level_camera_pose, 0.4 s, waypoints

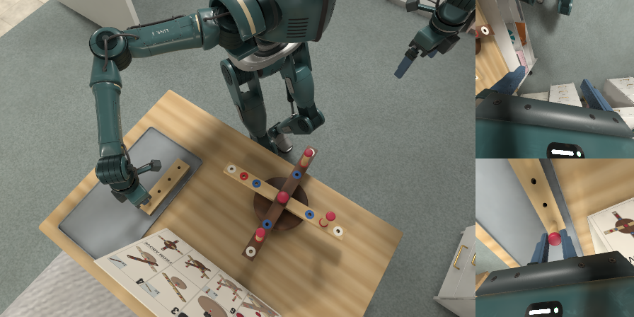R -295 866 262, 1 100 -1, 69 -1 -72, 24. L 459 654 562, 0 100 0, 83 0 56, 110. Base. Camera 965, -2 91 40, 100 2 0
R426717315501600499569499428024 L615663390500600500583500556110 B500500500

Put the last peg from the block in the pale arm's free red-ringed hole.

R426704316501600499569499428015
